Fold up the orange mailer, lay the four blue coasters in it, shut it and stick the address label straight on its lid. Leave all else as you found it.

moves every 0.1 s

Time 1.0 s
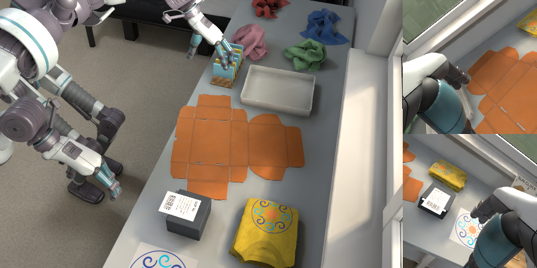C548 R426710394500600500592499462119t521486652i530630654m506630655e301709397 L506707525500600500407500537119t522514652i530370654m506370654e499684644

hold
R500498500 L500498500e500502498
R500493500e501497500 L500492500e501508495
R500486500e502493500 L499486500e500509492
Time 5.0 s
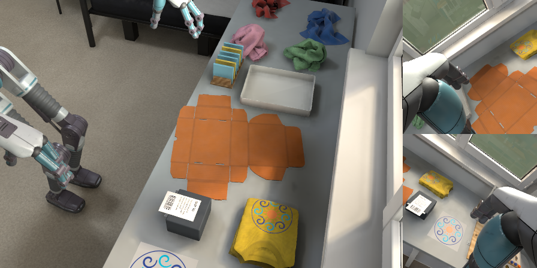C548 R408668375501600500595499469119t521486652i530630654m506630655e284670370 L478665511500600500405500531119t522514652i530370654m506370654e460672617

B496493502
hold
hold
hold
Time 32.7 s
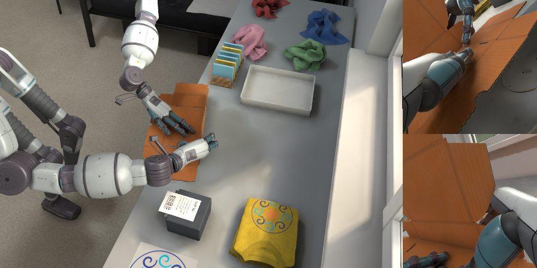C548 R496764476506558581598479507082t521503653i530614655m505597653e354738421 L466784509527596491422527556035t573372592i537323620m506311626e440697636

R502518499m501520502 Lm502509509
R501517499m500511501
R500514501t497499500m500505500 Li499504505
R500511503t493498500 Li499506506
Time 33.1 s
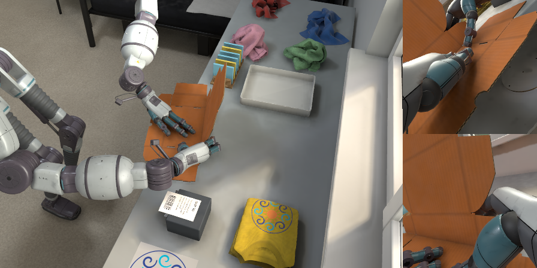C548 R496767475506558581598481507088t529505654i530614655m506613655e355739423 L466784509526596492421527556036t573372592i537322619m506310625e440697636

Rt490497499
Rt488496499 Li499508507m503509510
Rt487496499 L501509502i500505505
R500509503t486496499 L498498502i500506505
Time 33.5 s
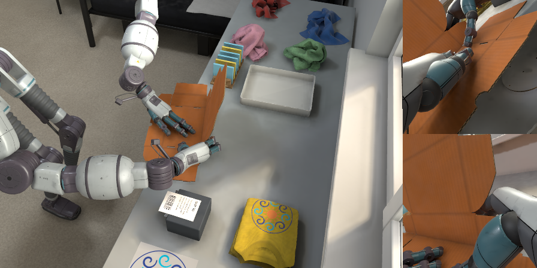C548 R496767475505558581598481507088t529504654i530614655m506613654e356739423 L466784510526596492421526556035t573372592i537323620m507311626e440697636

Rt484496499 L494487501505499506500e509486497
Rt483496498 L487480499503498504500i499505505e507490496
Rt481496498 L479481496501495501500i500499500m500506505e504501493
Rt480497498 L466492491499490497500i500497498m498495495e497522483
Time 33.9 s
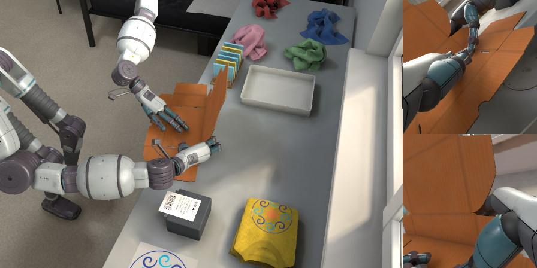C548 R496767476505558581598482507090t528503653i530614655m506613654e356738422 L459776509525597495418524552028t573372592i537327624m509320636e441695635

Rt479497498 L456503487497487493500i501495495m498492491e491540472
Rt478497498 L451508484497486491500i501496496m498492491e485550464
Rt478497497 L451510484497485491500m499496495e481554459
Rt476497497 L452510483496485490500e478553455
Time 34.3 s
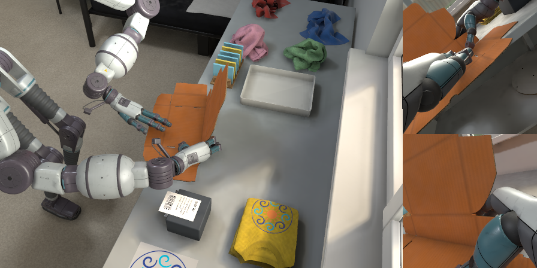C548 R496766476505558581598483506090t526503653i530614655m506613654e356738423 L439779503537593496413536532035t572372592i538323619m506311626e436713623

Rt476497497 L454514482496486489500e474552451
Rt475497497 L461518478497487487500e467552451
Rt475497496i500499500 L468524474498488486500e454555455
Rt474497496 L472528473498489486500e443554461
